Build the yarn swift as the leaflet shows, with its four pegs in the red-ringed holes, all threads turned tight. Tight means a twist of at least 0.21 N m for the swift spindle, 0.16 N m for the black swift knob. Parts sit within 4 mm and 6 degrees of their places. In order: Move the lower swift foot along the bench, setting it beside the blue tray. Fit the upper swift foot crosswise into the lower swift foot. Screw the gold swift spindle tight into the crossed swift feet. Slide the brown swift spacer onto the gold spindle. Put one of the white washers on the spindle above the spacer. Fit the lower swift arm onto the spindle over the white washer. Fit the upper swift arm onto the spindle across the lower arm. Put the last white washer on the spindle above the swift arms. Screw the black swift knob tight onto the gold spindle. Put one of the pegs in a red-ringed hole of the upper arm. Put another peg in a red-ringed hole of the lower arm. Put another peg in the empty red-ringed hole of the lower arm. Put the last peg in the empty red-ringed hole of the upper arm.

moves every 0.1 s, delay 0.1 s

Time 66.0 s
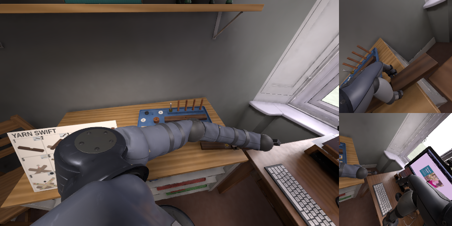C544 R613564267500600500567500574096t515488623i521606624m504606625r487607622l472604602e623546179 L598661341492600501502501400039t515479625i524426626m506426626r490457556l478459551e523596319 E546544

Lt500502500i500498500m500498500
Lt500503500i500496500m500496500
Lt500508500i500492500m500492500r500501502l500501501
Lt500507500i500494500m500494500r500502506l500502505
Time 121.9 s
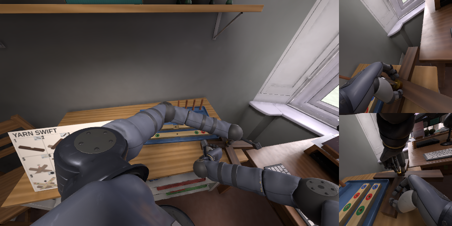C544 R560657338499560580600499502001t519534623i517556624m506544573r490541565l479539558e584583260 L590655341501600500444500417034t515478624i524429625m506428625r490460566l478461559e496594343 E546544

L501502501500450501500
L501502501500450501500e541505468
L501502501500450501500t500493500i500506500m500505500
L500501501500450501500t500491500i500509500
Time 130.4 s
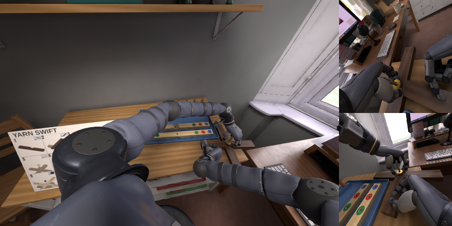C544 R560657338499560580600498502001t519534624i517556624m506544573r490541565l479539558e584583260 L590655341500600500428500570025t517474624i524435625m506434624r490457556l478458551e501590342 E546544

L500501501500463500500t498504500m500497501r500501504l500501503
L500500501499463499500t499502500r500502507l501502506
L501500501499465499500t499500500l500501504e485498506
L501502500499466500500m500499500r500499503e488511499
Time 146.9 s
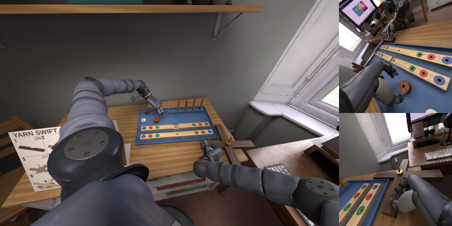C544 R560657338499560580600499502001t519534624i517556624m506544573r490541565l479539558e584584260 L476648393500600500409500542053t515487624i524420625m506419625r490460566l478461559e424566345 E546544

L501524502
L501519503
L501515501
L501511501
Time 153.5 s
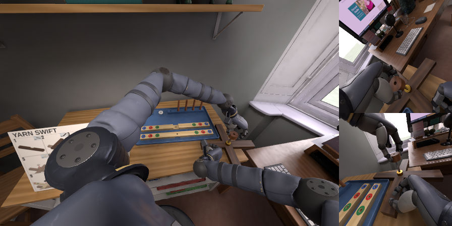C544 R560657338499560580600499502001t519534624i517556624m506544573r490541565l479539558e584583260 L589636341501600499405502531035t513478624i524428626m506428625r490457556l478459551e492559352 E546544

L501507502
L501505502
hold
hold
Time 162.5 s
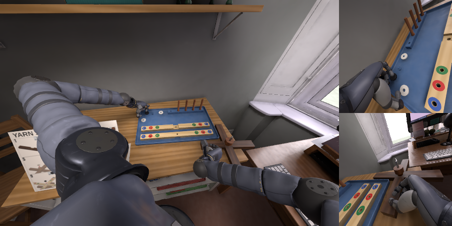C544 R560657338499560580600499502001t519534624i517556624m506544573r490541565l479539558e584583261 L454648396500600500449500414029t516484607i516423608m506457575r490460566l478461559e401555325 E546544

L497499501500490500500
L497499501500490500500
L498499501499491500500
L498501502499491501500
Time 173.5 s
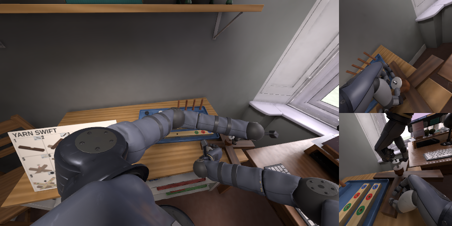C544 R560657338499560580600499502001t519534624i517556624m506544573r490541565l479539558e584583261 L589644342500600500486500401018t517476607i517431608m506455565r490458558l478459552e506596336 E546544

hold
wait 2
L500508501t500494498i502510495r500500501l501500501
L500515501t501487496i503516492
L501516502t501482494i503520489r500499500
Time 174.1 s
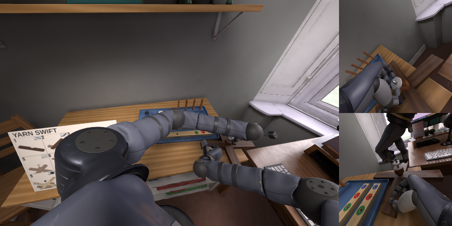C544 R560657338499560580600499502001t519534624i517556624m506544573r490541565l479539558e584583261 L589646342500600500486500401018t517476607i517431608m506455565r490458558l479459552e506596336 E546544

L501512502t501481493i503519489m500500499r500499498l500500499e500501499
L501508501t501479491i504520489m500500498
Lt501485494i503514493
Lt500495498i501505498m500500501r500500501l500500501
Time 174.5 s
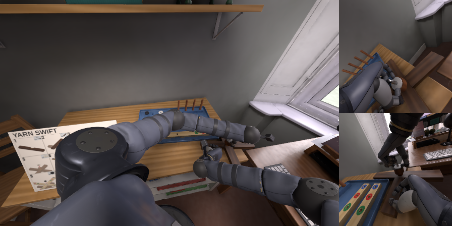C544 R560657338499560580600499502001t519534624i517556624m506544573r490541565l479539558e584583261 L589650342500600500486500401018t518477608i517432607m506455564r490458557l478459552e506598335 E546544

Lt500501500i500499500
Lt500503500i500498500
Lt499504501i499496500
Lt499506500i499493500m500500502r500501501l501500501
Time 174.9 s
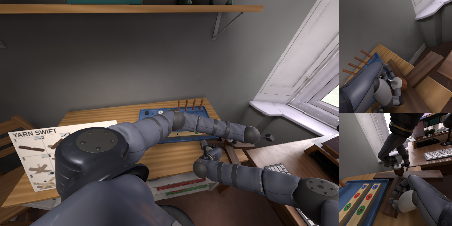C544 R560657338499560580600499502001t519534624i517556624m506544573r490541565l479539558e584583261 L589650342500600500485500401020t517478607i517431608m506455565r490458558l478459553e506598335 E546544

Lt498505500i499493500m500501505r500502504l501502503
Lt499503499m500501506r500501505l500501503
Lm500499505
Lm500499505r499500503l500500502
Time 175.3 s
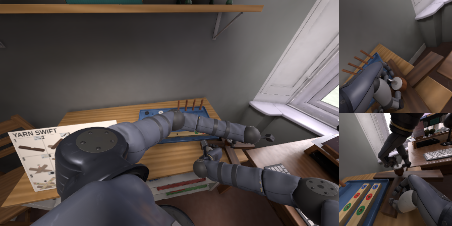C544 R560657338499560580600499502001t519534624i517556624m506544573r490541565l479539558e584583261 L589650342500600500486500401029t516484607i516423608m506456570r490459562l479460555e506598335 E546544

Lm500500505
Lm500500505r500500502l500500502
Lm500501502r500500502l500500502
Lm500500499
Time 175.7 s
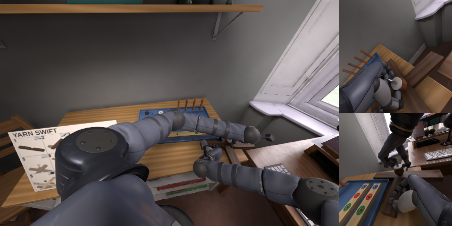C544 R560657338499560580600499502001t519534624i517556624m506544573r490541565l479539558e584583261 L589650342500600500486500401029t516484607i516423608m506456576r490459565l478460558e506598335 E546544

Lr500501501
L500500501m500500499
L500493501l501501501
L501485502
L501478502
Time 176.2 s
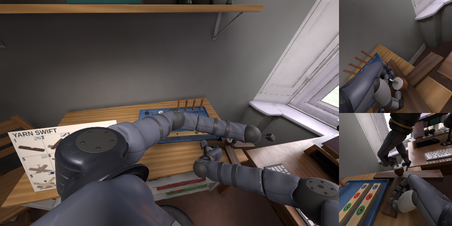C544 R560657338499560580600499502001t519534624i517556624m506544573r490541565l479539558e584583261 L589647342500600500485500401029t516484607i516423608m506456575r490460566l479461559e506597335 E546544

L501475502
L501478502
L500485502
L501492502
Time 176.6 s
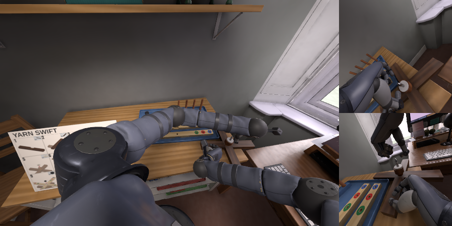C544 R560657338499560580600499502001t519534624i517556624m506544573r490541565l479539558e584583261 L589637342500600500485500401029t516484607i516423608m506456575r490460566l479461560e506594337 E546544

hold
hold
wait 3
Lt501501504i500496506m500500504
Lt503508512i501488514m499495522
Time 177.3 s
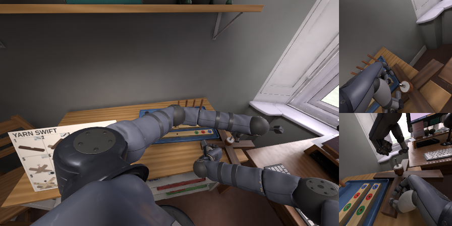C544 R560657338499560580600499502001t519534624i517556624m506544573r490541565l479539558e584583261 L589636342500600500486500401029t516484607i516423608m506456575r490460566l479461560e507593337 E546544

Lt500518516i503478516m499472544
Lt496523512i505478510m500449544
Lt498519504i505489503m501448526
Lt499511500i505495500m501463507
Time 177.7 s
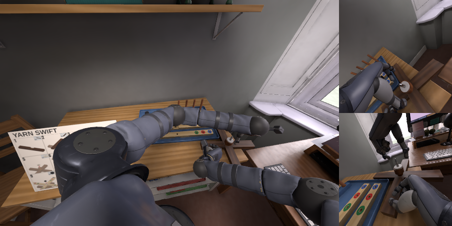C544 R560657338499560580600499502001t519534624i517556624m506544573r490541565l479539558e584583261 L589636342500600500486500401081t515505624i520397625m505420623r490460566l479461560e507593337 E546544

Li503497500m501482500
hold
Lt500501500e500495502
Le501486506
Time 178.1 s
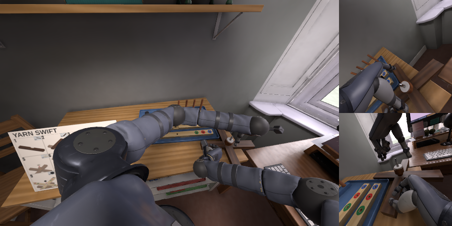C544 R560657338499560580600499502001t519534624i517556624m506544573r490541565l479539558e584583261 L589636342500600500485500401096t515511623i523395625m506394625r490460566l479461560e507593337 E546544

Le502477509
Le504473509
Le503472508
Le504472506
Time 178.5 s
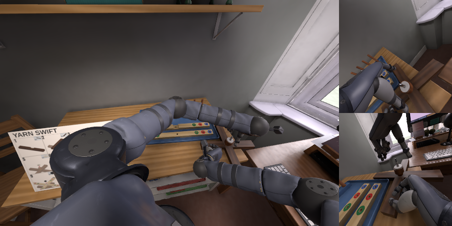C544 R560657338499560580600499502001t519534624i517556624m506544573r490541565l479539558e584583261 L589636342500600500486500401096t515513623i523396625m506394625r490460566l479461560e507584340 E546544

Le504470505
Le505472503
hold
hold
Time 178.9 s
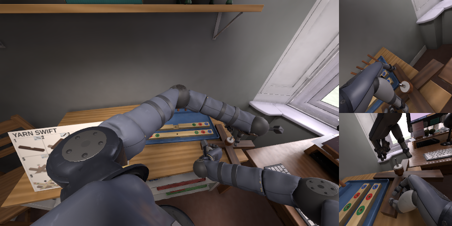C544 R560657338499560580600499502001t519534624i517556624m506544573r490541565l479539558e584583261 L589636342500600500486500401096t515513623i523396625m506394625r490460566l479461560e509572342 E546544

hold
Le500498500
hold
L500500502t500494502i500504501m500504500
L496494503t500486502i500512501m500512500
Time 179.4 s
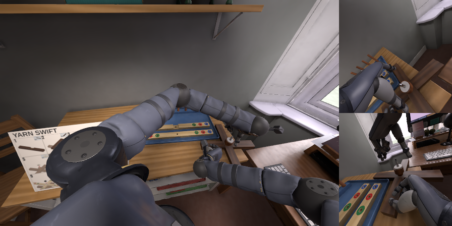C544 R560657338499560580600499502001t519534624i517556624m506544573r490541565l479539558e584583261 L589636342500600500485500401096t515512623i523396625m506394625r490460566l479461560e510571342 E546544

L489486506500499500500t500487501m500512500
L476486512500498500500t500490500i501507499m500512500
L463490518500497500500t500492499i501507499m500512500e468490518
L455496521499496500500t500489500i500509500m500512500e458491520
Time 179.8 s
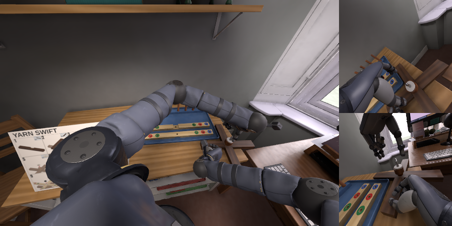C544 R560657338499560580600499503001t519534624i517556624m506544573r490541565l479539558e584583261 L583631344500600500487500401076t515498625i523408626m506406625r490460566l479461560e504569346 E546544

L452501522499496500500t500488500i500511500m500512500e454495518
L451504522500496501500t500490500i500510500m500505500
L452504522500496501500t500497500i500504500m500505500
L452505521499496501500t500498500i500503500
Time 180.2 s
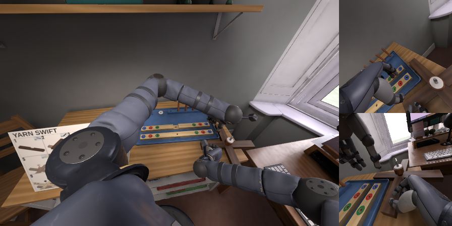C544 R560657338499560580600499502001t519534624i517556624m506544573r490541565l479539558e584583260 L563630353501600500493500400051t515486625i524420626m506420625r490460566l479461560e486566353 E546544

L452506522499496501500t500498500i500502500e451497506
L452508522500496500500t500491499i500506499m500505499r500499498l500499498e453498502
L452508522500496500500t500498500i500502500m500502500r500499500l500499500e452499499
L451509521500496501500t500501500i500499500m500499500l500500501e453499496
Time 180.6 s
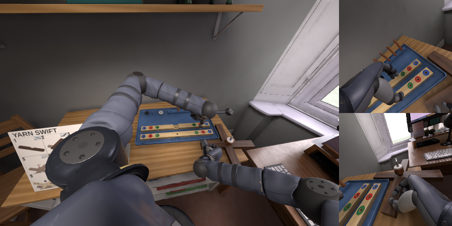C544 R560657338499560580600499502001t519534624i517556624m506544573r490541565l479539558e584583260 L542632361501600500499500400043t515482624i524424626m506424625r490460566l479461559e465566356 E546544

L451509522500496501500m500498500r500500501e453499493
L452511522499496500500e454499490
L454513521499496500500e455499488
L458516519500497500500e465499488
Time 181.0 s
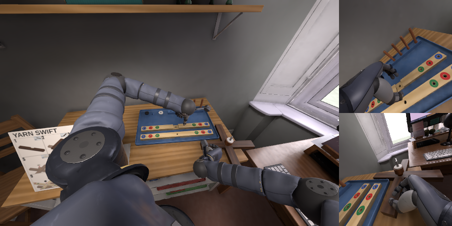C544 R560657338499560580600499502001t519534624i517556624m506544573r490541565l479539558e584583261 L520636370500600500505500400044t515483624i524423626m506423625r490459566l479461560e444565353 E546544

L465519516500497501500e472502489
L478520511e484505493
L489519506e496502498
L497512503e500501500
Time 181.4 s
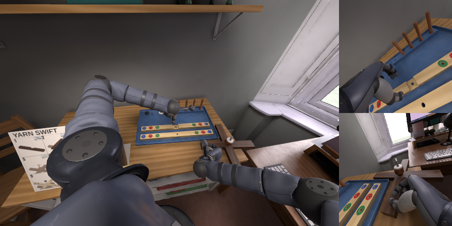C544 R560657338499560580600499502001t519534624i517556624m506544573r490541565l479539558e584583260 L505643376500600500508500400044t515483624i524423626m506423625r490459566l479461560e432566349 E546544

hold
hold
L501501502
hold
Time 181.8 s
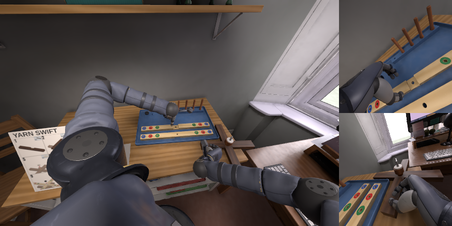C544 R560657338499560580600499502001t519534624i517556624m506544573r490541565l479539558e584583261 L504646377500600500509500400044t515483624i524423626m506423625r490459566l479461560e432566349 E546544

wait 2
L501511501
L501522501
L501530502
L501530502
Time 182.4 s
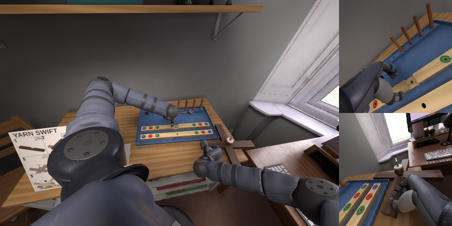C544 R560657338499560580600499502001t519534624i517556624m506544573r490541565l479539558e584583261 L504650377500600500509500400044t515483624i524423626m506423625r490459566l479461560e433568349 E546544

L501525501
L501517501
L500509501
hold
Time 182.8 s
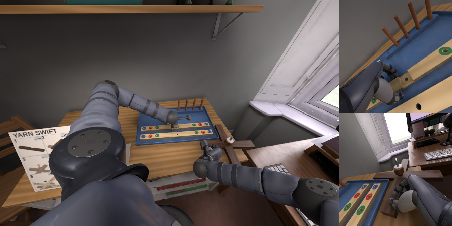C544 R560657338499560580600499502001t519534624i517556624m506544573r490541565l479539558e584583260 L504660377500600500509500400044t515483624i524423626m506423625r490459566l479461560e436572350 E546544

hold
Lt500495500i500505500m500504500
Lt500487500i500512500m500511500
Li500513500m500511500
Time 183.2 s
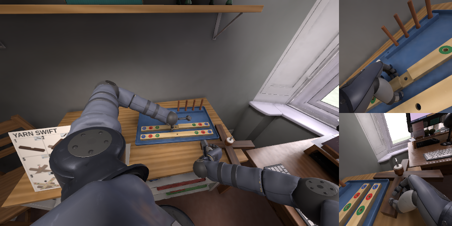C544 R560657338499560580600499502001t519534624i517556624m506544573r490541565l479539558e584583261 L504661377500600500509500400040t515480625i524426626m506426625r490459566l479461560e436572350 E546544

Lt500488500i500510500m500512500
Lt501487496i499506498m500504498r500500499l500500499
Lt502473491i498511496m499508496r500500497l501500497
Lt504462484i497516493m499513492
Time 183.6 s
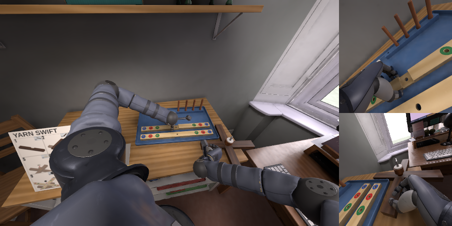C544 R560657338499560580600499502001t519534624i517556624m506544573r490541565l479539558e584583261 L504660377500600500509500400031t515477625i524431626m507431626r490459566l479461559e436572350 E546544

Lt504465486m499515493r500500497l501499497
Lt504464486i498521494m499518493r500500497l501500497
L501498502t504465486
L501495502r500500497l500500498
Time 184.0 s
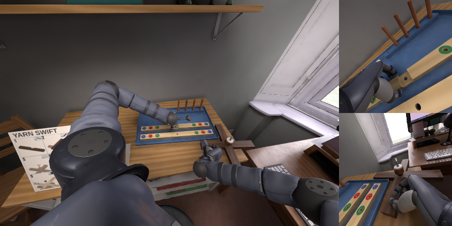C544 R560657338499560580600499502001t519534624i517556624m506544573r490541565l479539558e584583260 L504661377500600500509500400030t515475624i524430625m506430625r490460562l479461555e436572350 E546544

L501490502
L501486501r500499497l500500498
L501484501
L501484501r500499497l500499498
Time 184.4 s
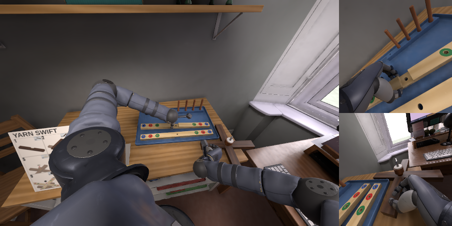C544 R560657338499560580600499502001t519534624i517556624m506544573r490541565l479539558e584583260 L504656377500600500509500400030t515475624i524431626m505430625r490459559l479460553e435570350 E546544

L501487501
L501492502
L501497502r499499499l500499499
hold
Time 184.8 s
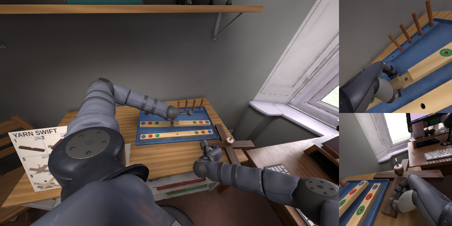C544 R560657338499560580600499502001t519534624i517556624m506544573r490541565l479539558e584583260 L504651377500600500509500400030t515475624i524431626m505430625r490459557l479459552e433569349 E546544

hold
hold
L501500501500500499500
hold
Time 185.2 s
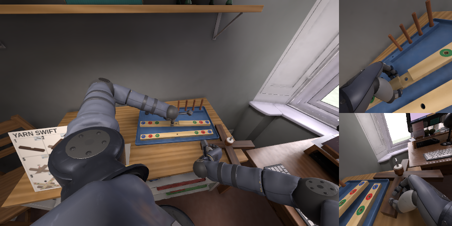C544 R560657338499560580600499502001t519534624i517556624m506544573r490541565l479539558e584583260 L504651377500600500509500400030t515475624i524431626m505430625r490458556l478459551e433569349 E546544

hold
hold
L501498501
L501494501
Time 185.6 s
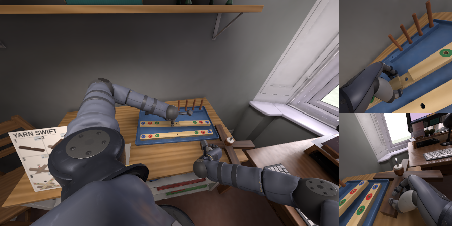C544 R560657338499560580600499502001t519534624i517556624m506544573r490541565l479539558e584583260 L504650377500600500509500400030t515475624i524431626m505430625r490458556l478459551e433569349 E546544

L505488500
L509484498e504494502
L517482495e510493505
L524482491
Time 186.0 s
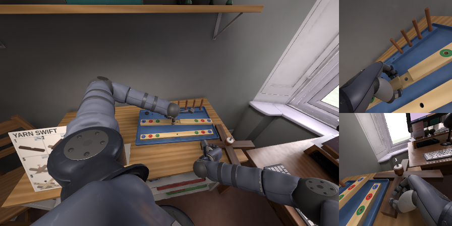C544 R560657338499560580600499502001t519534624i517556624m506544573r490541565l479539558e584584260 L506645375500600500509500400030t515475624i524431626m505430625r490458556l478459551e433567349 E546544

L531483487500501499500
L536485485
L540487484500501499500
L541488484e539499509
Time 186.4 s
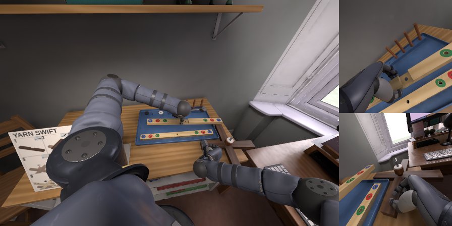C544 R560657338499560580600498502001t519534624i517556624m506544573r490541565l479539558e584583260 L520637369501600500508500400030t515475624i524431626m505430625r490458556l478459551e442566353 E546544

L541489483500501498500e540496507
L541490483
L541490483t505464486i497521493m500517494r500499499
L541491484499501499500
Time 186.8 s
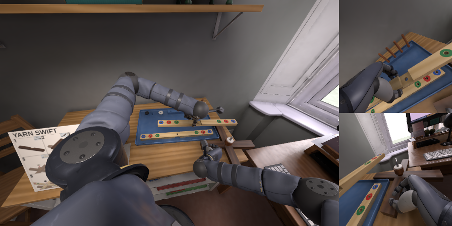C544 R560657338499560580600499502001t519534624i517556624m506544573r490541565l479539558e584583261 L538632361503600501507500400030t515475624i524431626m505430625r490458556l478459551e459566356 E546544

L541492483499501498500
L541493483500501498500
L542493483e542497494
L542494483500501498500
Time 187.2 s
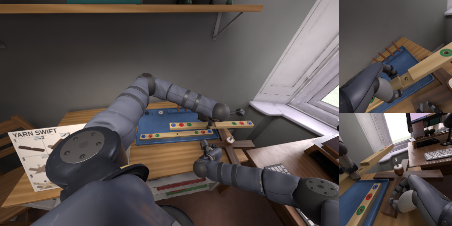C544 R560657338499560580600499502001t519534624i517556624m506544573r490541565l479539558e584583260 L555628353505600500505500400030t515475625i524431626m506430625r490457556l478459551e477567355 E546544

L542494483500501498500
L540496483
L536501485500501499500
L531506488500501498500e527503488
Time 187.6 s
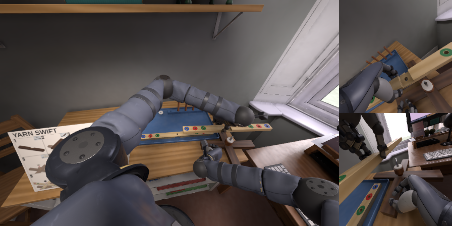C544 R560657338499560580600499502001t519534624i517556624m506544573r490541565l479539558e584583261 L572626345506600500504500400030t515475625i524431626m506430625r490457556l478459551e495566350 E546544

L522511492e520505490
L514514496e513505493
L507513499e506507496
L503509501e503504498
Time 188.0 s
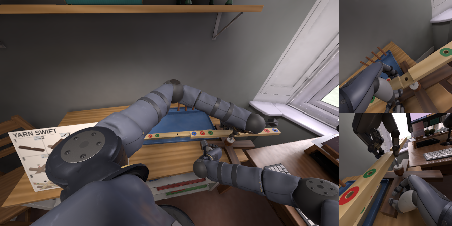C544 R560657338499560580600499502001t519534624i517556624m506544573r490541565l479539558e584583261 L581631342507600500504500400030t515475625i524431626m506430625r490457556l478459551e504569346 E546544

L501505501
hold
hold
hold
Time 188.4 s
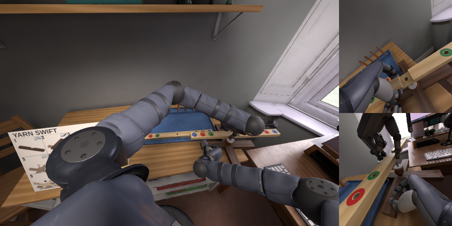C544 R560657338499560580600499502001t519534624i517556624m506544573r490541565l479539558e584583260 L581633341508600500504500400030t515475625i524431626m506430625r490457556l478459551e505570345 E546544

hold
L501502502
L501504502
L500506502
